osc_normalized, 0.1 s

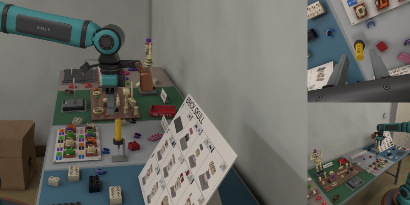R 554 -93 177, 0 0 -100, 6 100 1, 40. Base. Camera 591 -1406 641, 7 94 -32, 100 -7 0

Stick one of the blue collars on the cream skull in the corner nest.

[-0.109, 0.004, 0.000, 0.022, -0.013, -0.194, 0.27, 0.000, 0.000, 0.000]
